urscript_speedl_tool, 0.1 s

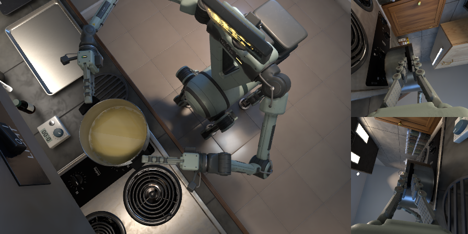R -295 805 259, 10 1 -99, 0 100 1, 10. L -88 805 53, -100 1 6, -1 -100 0, 10. Camera 1863, 0 97 23, 100 0 0

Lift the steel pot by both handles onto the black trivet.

speedl(in_tool([0.063, 0.006, -0.200, 0.00, 0.00, 0.00]), a=5) # right
rq_move(255) # right
speedl(in_tool([-0.186, 0.004, 0.101, 0.00, 0.00, 0.00]), a=5) # left
rq_move(254) # left
